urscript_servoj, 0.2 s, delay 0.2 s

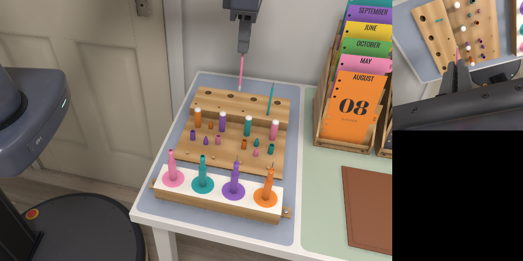R joints -17 44 67 0 69 27, 571 159 223, 0 0 -100, -17 -99 0, 5. Torso joints 545. Base. Camera 535 -436 537, -8 72 -69, 100 10 -2
servoj([-0.3001, 0.7678, 1.1747, 0.0006, 1.1987, 0.4696])
rq_move(244)
set_torso([0.545])
set_base([0.000, 0.000, 0.0000])

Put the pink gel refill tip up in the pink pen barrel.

servoj([-0.1773, 0.5806, 1.4081, 0.0012, 1.1530, 0.3457])
rq_move(240)
